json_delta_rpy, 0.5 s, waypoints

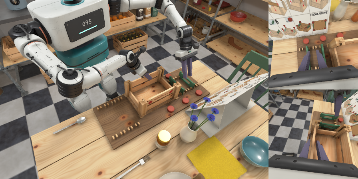R 378 201 117, 15 55 -82, 96 -27 0, 27. L 551 373 122, 41 -11 -91, -27 -96 0, 27. Base. Camera 774 -357 801, -43 47 -77, 73 68 1

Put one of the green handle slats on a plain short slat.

{"right": {"position": {"x": -17.3, "y": -60.7, "z": 51.5}, "rotation": {"roll": -0.1, "pitch": 0.0, "yaw": -0.1}}, "left": {"position": {"x": -13.6, "y": -50.6, "z": -13.1}, "rotation": {"roll": 0.1, "pitch": 0.0, "yaw": 0.0}}}
